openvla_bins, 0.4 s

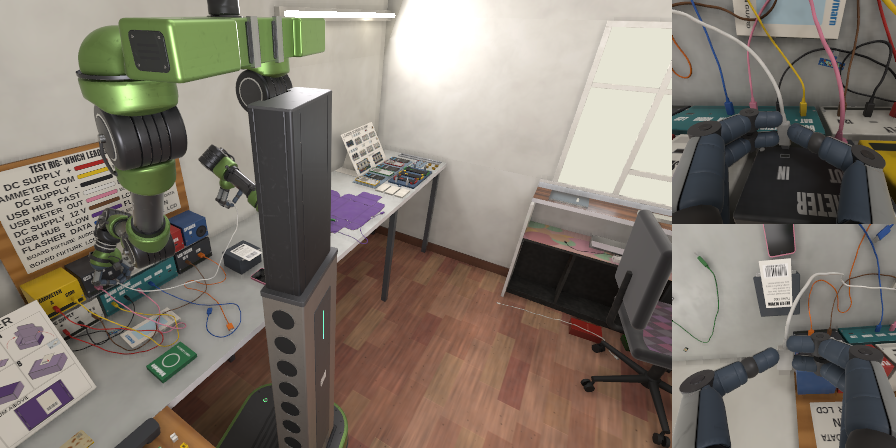R -407 -75 1417, -12 80 59, -56 44 -71, 9, tips 0 -13 128, 12 11 129, -12 14 131. L -755 205 1253, 2 82 57, -65 44 -62, 5, tips 0 12 128, 12 -10 131, -12 -11 131. Base. Camera 1757, 2 -86 -50

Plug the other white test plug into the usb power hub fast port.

128 128 128 128 128 128 0 128 128 128 128 128 128 128 128 128 127 129 128 128 128 128 0 128 128 128 128 128 128 128 128 128 128 128 128
